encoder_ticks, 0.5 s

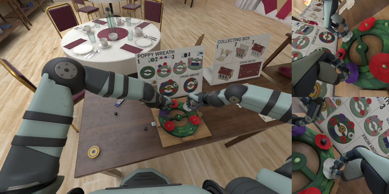R joints 119 65 51 120 44 19 -54, 485 -273 62, -1 1 -100, 98 19 -1, 11, tips 12 27 105, 20 50 106, 5 51 105, -8 35 48. L joints 115 -2 58 99 33 11 -35, 460 -124 66, 1 0 -100, -68 73 0, 12, tips 13 -27 104, 20 -52 105, 5 -52 105, -8 -35 49. Torso joints 678. Base. Camera 130 -6 605, 62 -3 -79, -5 -100 0
3405,2792,2623,3410,2550,2261,1435,11,12,27,105,20,50,106,5,51,105,-8,35,48,3351,2022,2711,3171,2421,2176,1646,12,13,-27,104,20,-52,105,5,-52,105,-8,-35,49,678,0,0,2048

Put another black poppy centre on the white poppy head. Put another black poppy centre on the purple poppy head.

3383,2778,2618,3399,2526,2272,1431,0,13,33,104,19,46,105,5,48,104,-8,36,48,3331,2019,2697,3163,2404,2190,1635,0,14,-32,103,19,-49,104,5,-49,104,-8,-36,48,678,0,0,2048
